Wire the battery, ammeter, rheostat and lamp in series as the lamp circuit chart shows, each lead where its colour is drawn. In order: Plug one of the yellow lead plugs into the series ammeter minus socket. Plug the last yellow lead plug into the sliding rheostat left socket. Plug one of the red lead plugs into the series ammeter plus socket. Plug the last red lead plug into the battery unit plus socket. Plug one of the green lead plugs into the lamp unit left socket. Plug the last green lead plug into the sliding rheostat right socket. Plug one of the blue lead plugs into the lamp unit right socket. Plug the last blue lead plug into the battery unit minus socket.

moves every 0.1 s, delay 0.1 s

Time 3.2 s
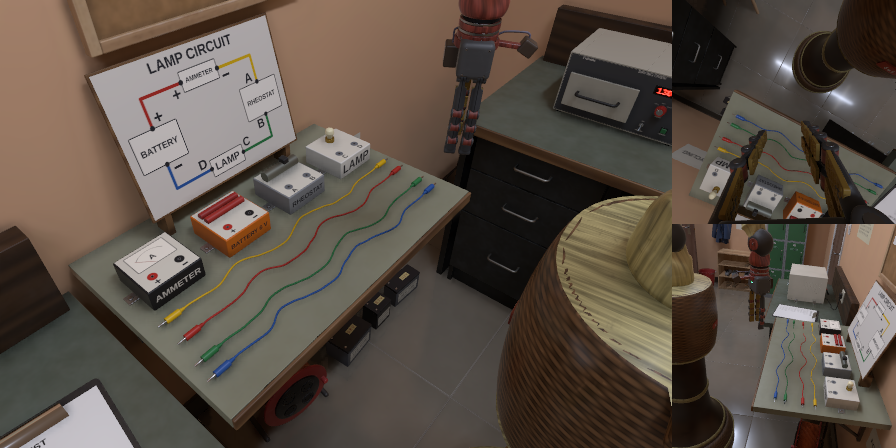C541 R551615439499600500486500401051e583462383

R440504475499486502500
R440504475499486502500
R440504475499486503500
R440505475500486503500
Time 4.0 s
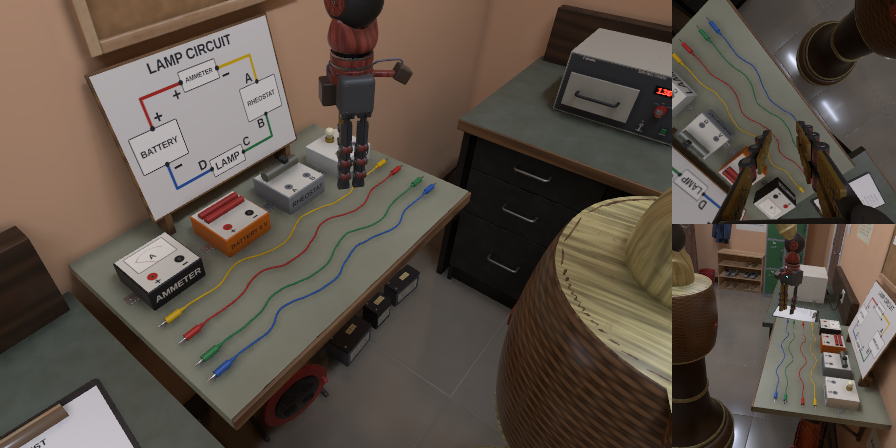C541 R501620419498600498526499403039e557469379

R441509477499486502500
R442510476499486503500
R442511477499486503500
R442512477499486502500
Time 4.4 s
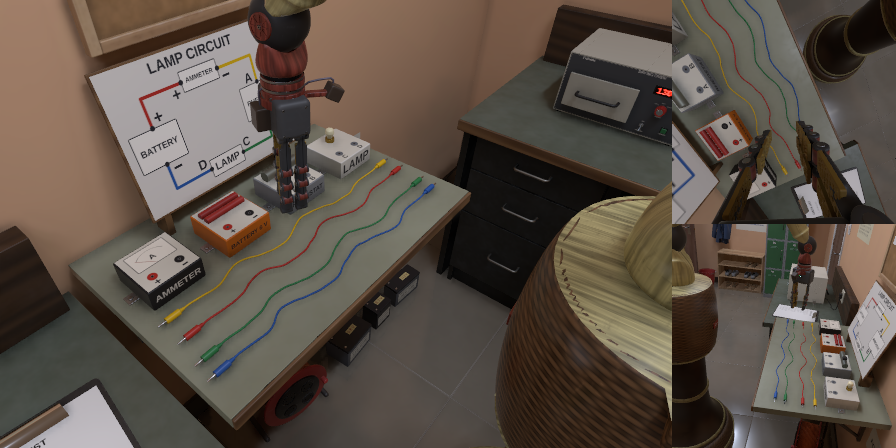C541 R476625409497600497545499411039e542477376

R442514477500486502500
R443516477500486502500
R444518478500486502500
R446523479499487502500
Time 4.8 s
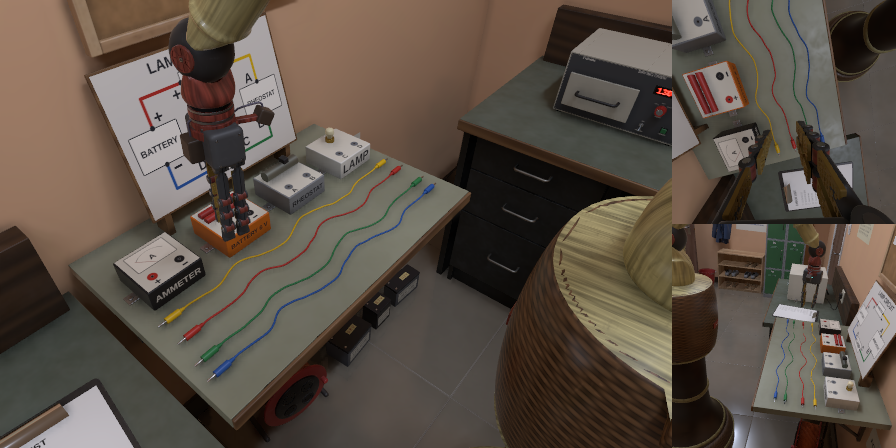C541 R451631399497600496562499422039e527488373

R449527481499488503500
R458532484499489502500
R467533487500491502500
R480530492500495502500
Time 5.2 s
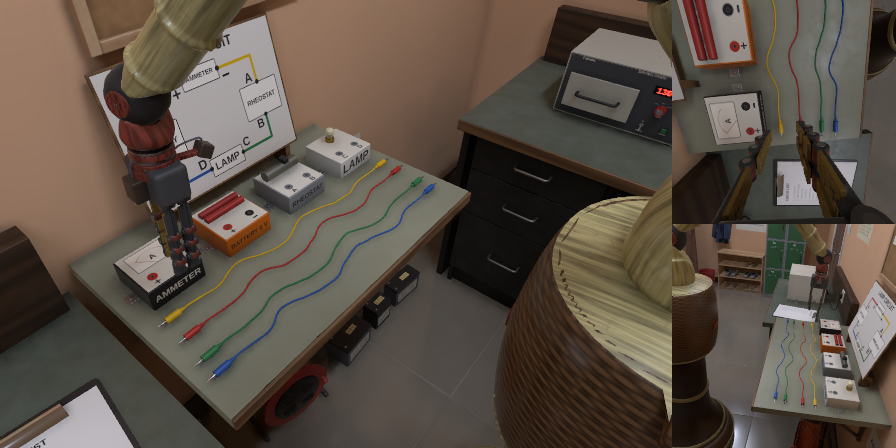C541 R432642392497600495573499432039e513505370

R489524496500498502500
R497514499500499502500
R500507500
hold
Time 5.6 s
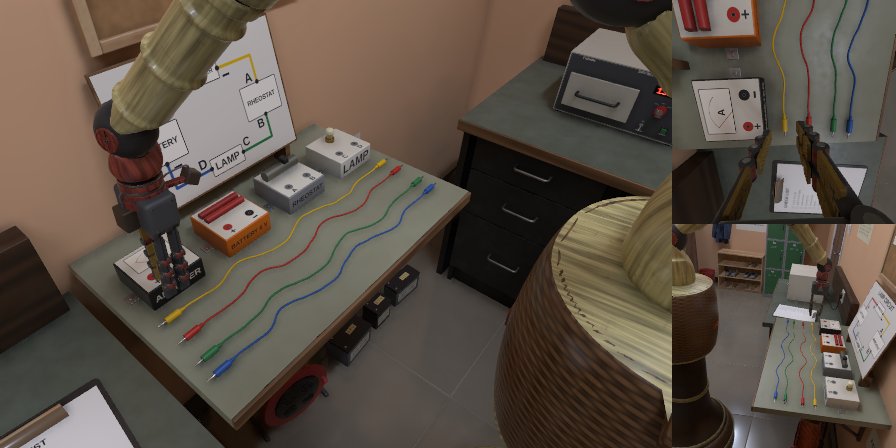C541 R426653389496600495577499436039e507516369

hold
hold
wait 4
R503497500
R503496501
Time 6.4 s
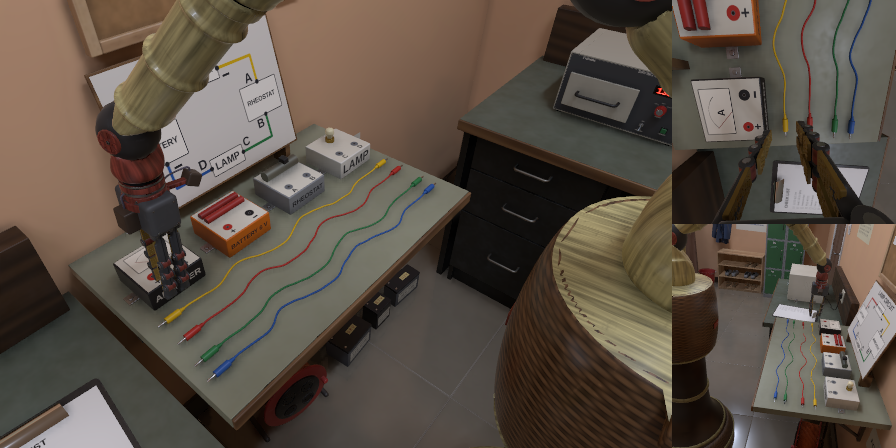C541 R426653389496600495577500436039e507516370

R503496501
hold
hold
hold
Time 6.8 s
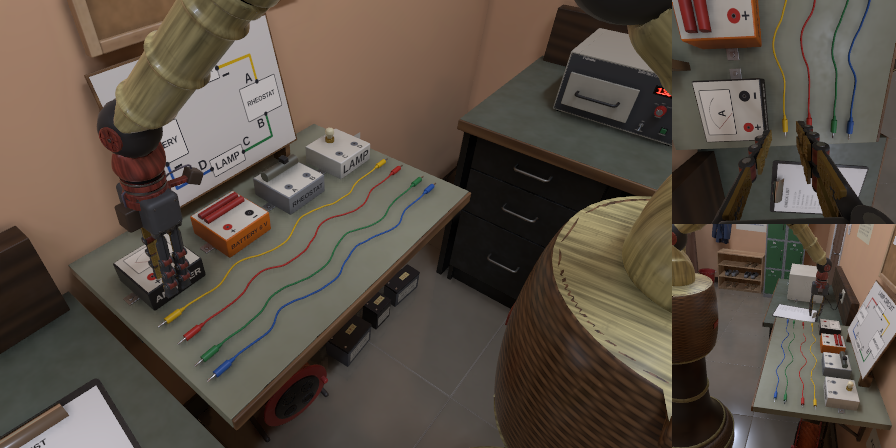C541 R426653389496600495577500436039e507515370

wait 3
R501502497500500500481
R500507495
R500515495
R499520498
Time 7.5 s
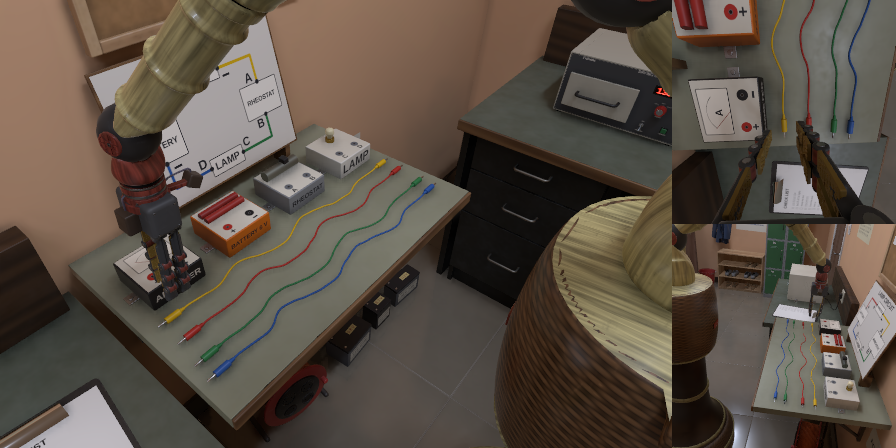C541 R426655388496600495577500436039e506517369

R501523499
R502523500500500501500
R502523500
R501521500
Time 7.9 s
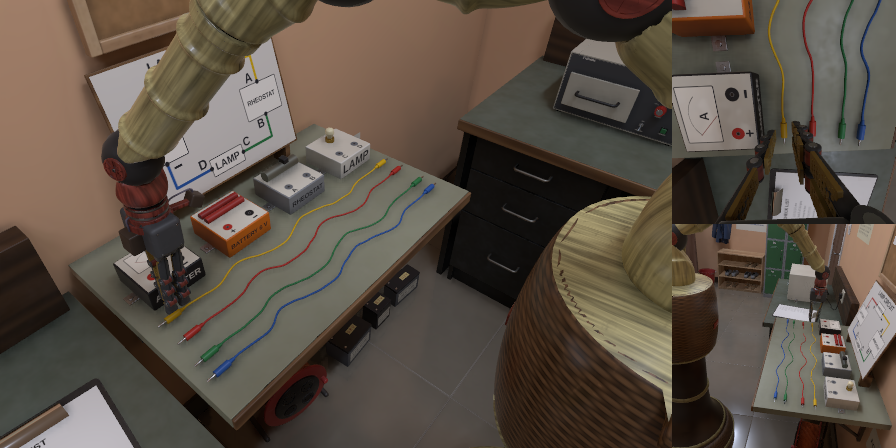C541 R426665387496600495577499436021e504524369

R502517500
R502512500
R502507500
R502503500
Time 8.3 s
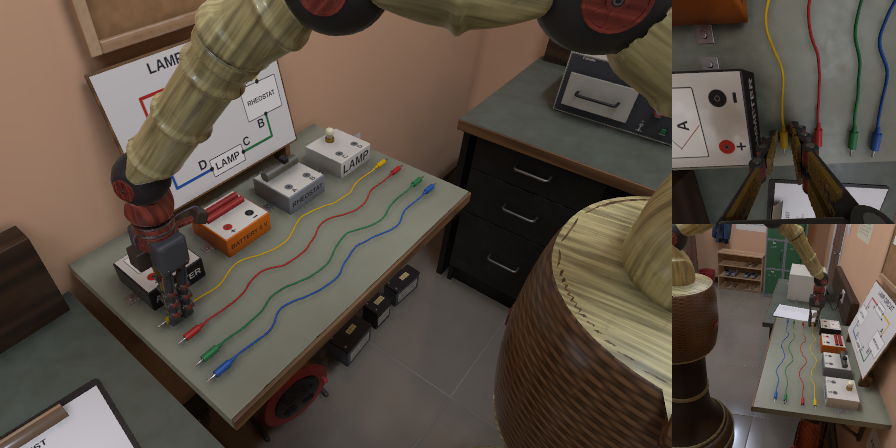C541 R426673387496600495577500436020e502530370

hold
hold
hold
R502502500500500500479
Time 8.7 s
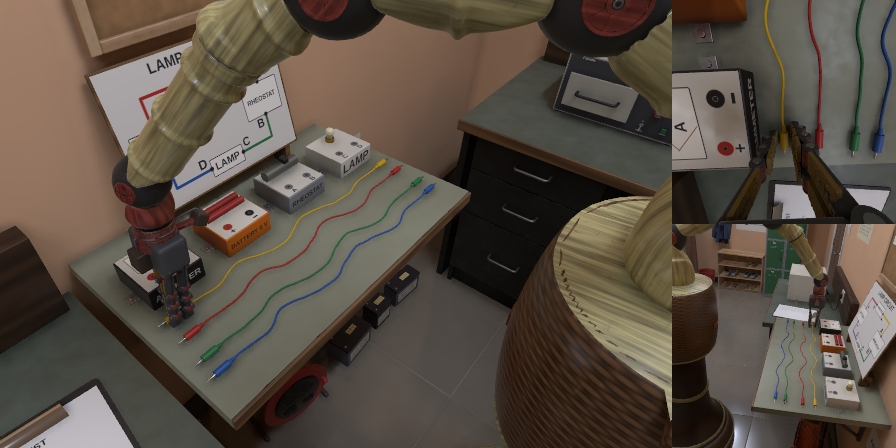C541 R426673387496600495577500436020e502531370

hold
R502502500500500501500
hold
hold
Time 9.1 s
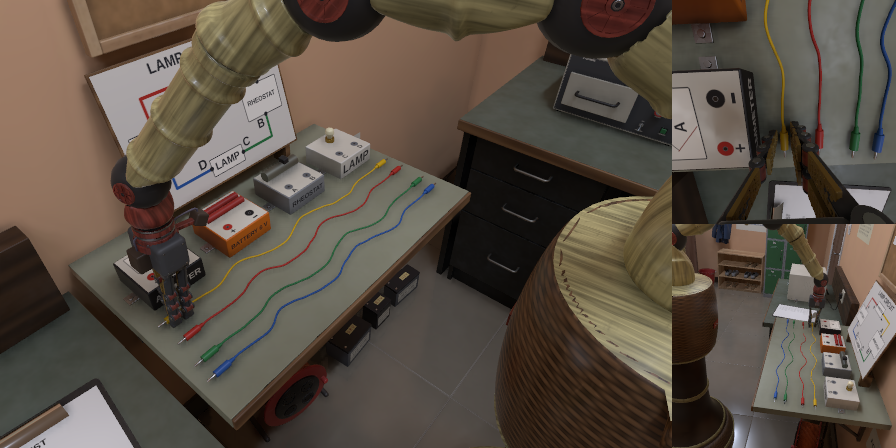C541 R426673387496600495577500436021e502531370

hold
hold
hold
hold
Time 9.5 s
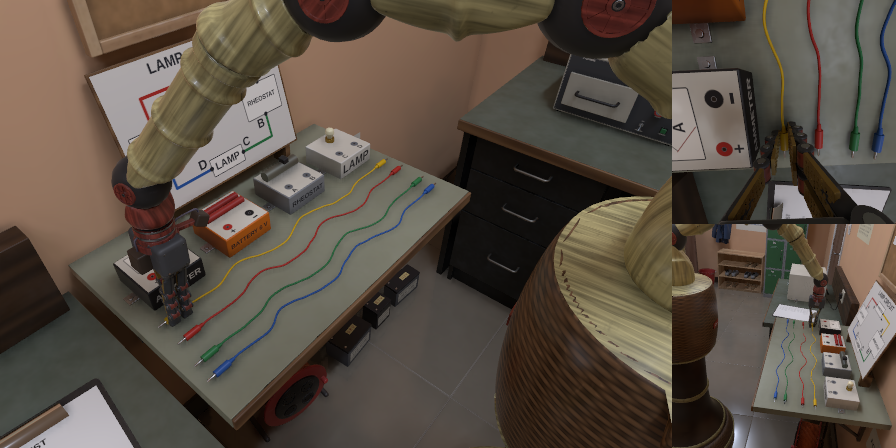C541 R426674387496600495576500436011e502532370

hold
R501498501
R502494501501499501500
R503485500504497501500
R504476499509494501500
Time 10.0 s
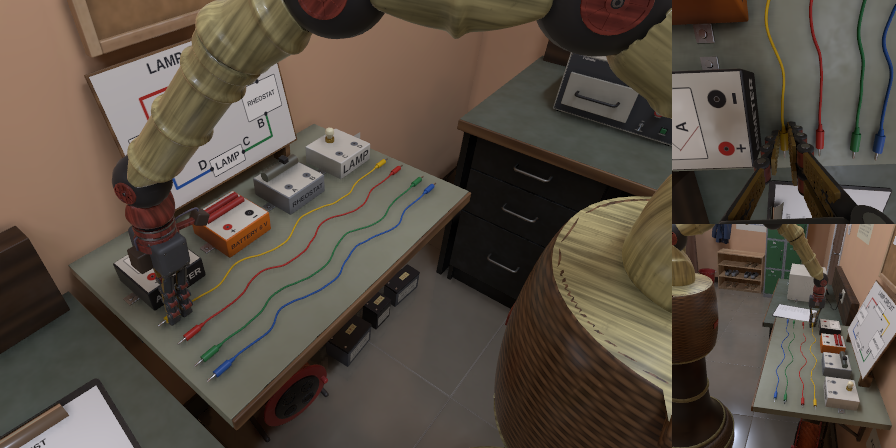C541 R426673388495600496577501436011e502531370

R504470500516489501500
R505470501522485501500
R504471503527482502500
R504474505530480502500
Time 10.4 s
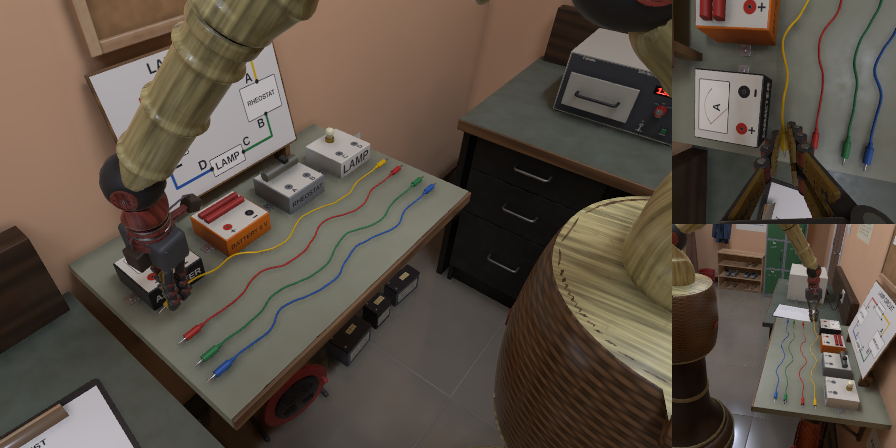C541 R427662388492598519587516453011e505519362

R503476507532479502500
R503475509532478502500
R502475511532478503500
R502476513533478504500
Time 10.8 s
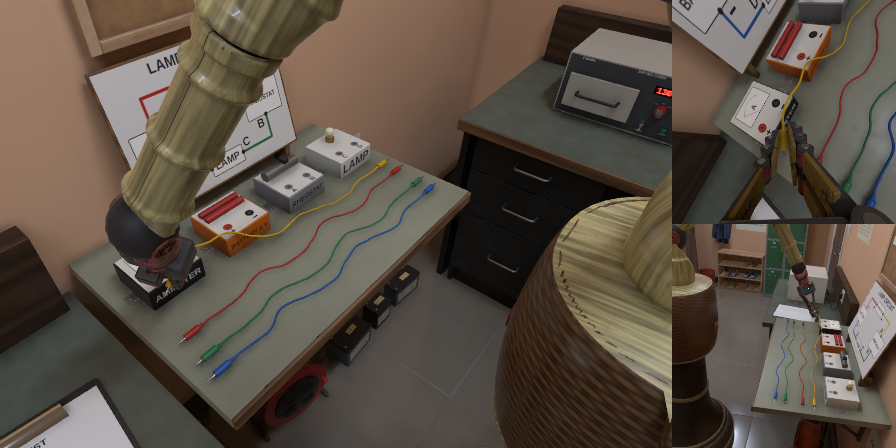C541 R428654391480584550594530486011e509514350

R502478515533478504500
R501480517533478504500
R500483518532477503500
R499487520532477503500
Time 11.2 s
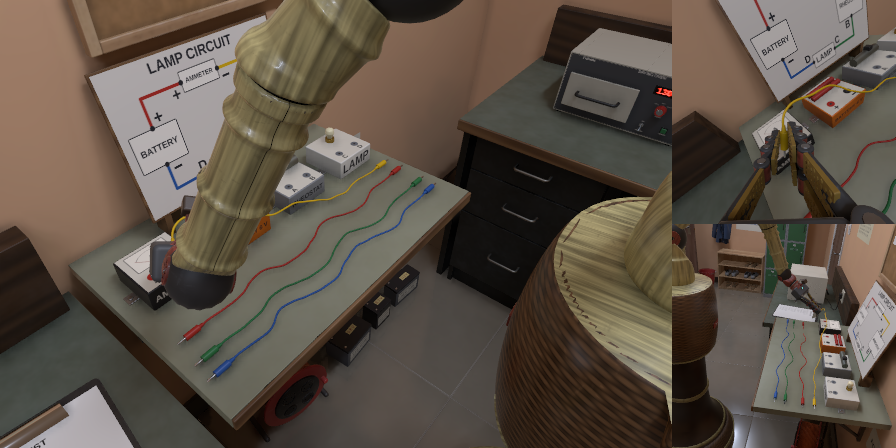C541 R429644398454550573589529536011e515518344

R497493520531478504500
R497500520530479504500
R497507516525482504500
R497512513519486503500
